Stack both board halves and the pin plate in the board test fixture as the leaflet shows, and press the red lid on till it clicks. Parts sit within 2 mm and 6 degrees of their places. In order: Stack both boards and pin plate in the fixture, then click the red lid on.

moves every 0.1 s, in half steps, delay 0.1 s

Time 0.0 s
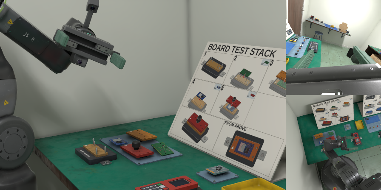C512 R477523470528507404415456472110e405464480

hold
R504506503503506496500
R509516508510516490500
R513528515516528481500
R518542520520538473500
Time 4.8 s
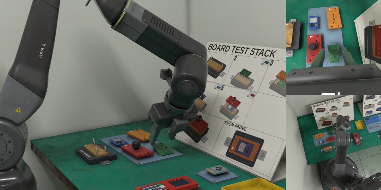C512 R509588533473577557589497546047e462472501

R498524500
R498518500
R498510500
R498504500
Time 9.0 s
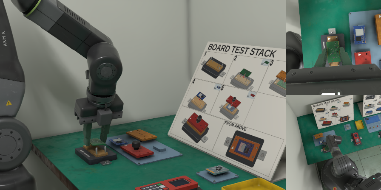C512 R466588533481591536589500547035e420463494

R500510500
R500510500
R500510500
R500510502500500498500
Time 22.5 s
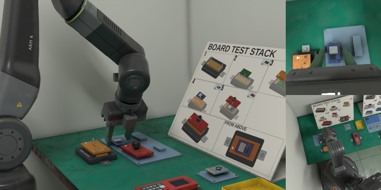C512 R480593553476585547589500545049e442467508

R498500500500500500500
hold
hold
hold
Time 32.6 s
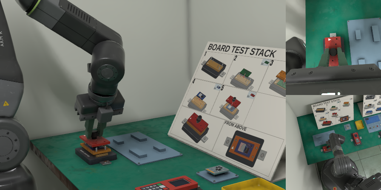C512 R466583533476585547589499547021e419463494

R500506502
R500508500
R500508500
R500506500498502502500
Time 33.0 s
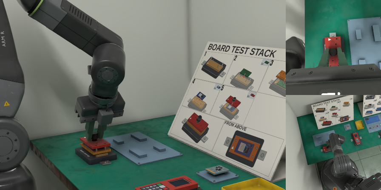C512 R466584533476585547588499547021e421463494

R500504500
R500502500500500500500
hold
hold
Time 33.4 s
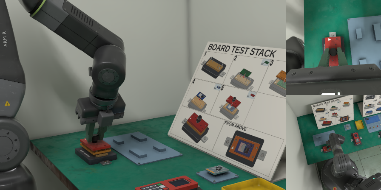C512 R466585533475585547589500546021e422463495

R498506500
R498510500
R498516500
R500518500
R500518500
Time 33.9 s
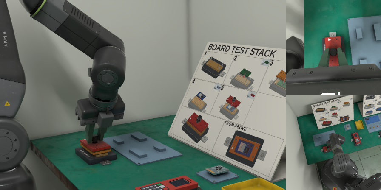C512 R466586533475584548589500546021e423463495

R500518502
hold
R500516502
R500510502
R500504502
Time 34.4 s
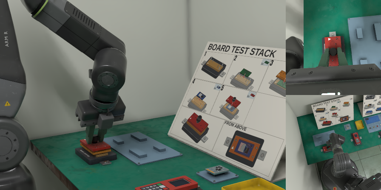C512 R466587533475584548589500546021e424463496

R500498502
R500492502
hold
hold
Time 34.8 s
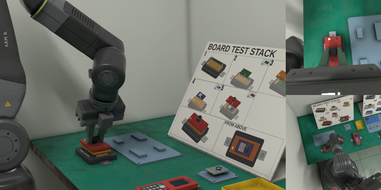C512 R466587533475585546589500546021e423463495

R500496502
R500498502502500500529
R500500502
hold
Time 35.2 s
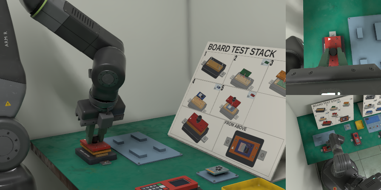C512 R466586533476585546589500546021e423463495

hold
hold
R500500500
R500498500
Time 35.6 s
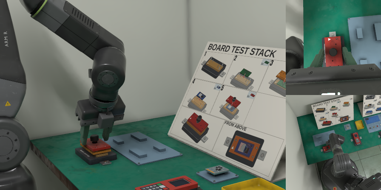C512 R466586533475585547589500546050e423463495

R500486500
R500470498
R505454487
R513442474
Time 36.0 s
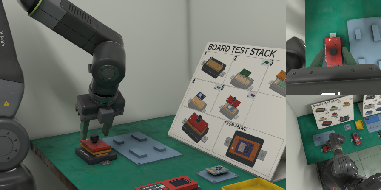C512 R466582532475585547589500546050e420463494

R523436458
R530436445
R527442446
R520450459
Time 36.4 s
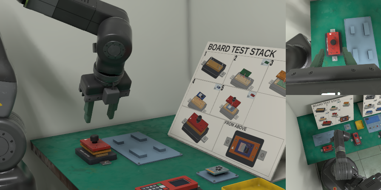C512 R472568522476585547589500546050e411463491

R513464476
R506476489
R503488496
R500496500
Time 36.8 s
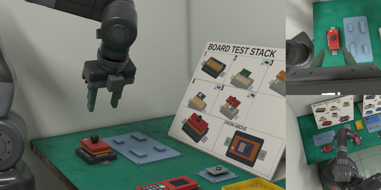C512 R474561517476585547589500546050e408463492

hold
hold
hold
hold
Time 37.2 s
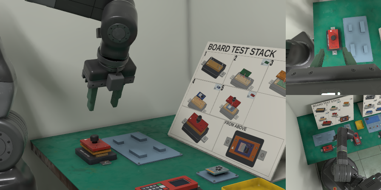C512 R474561517475585547589500546050e408463492

hold
hold
hold
hold
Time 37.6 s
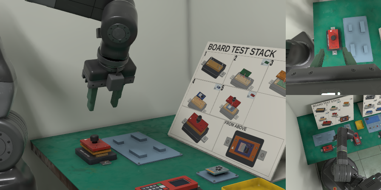C512 R474561517475585547589500546050e408463492

done
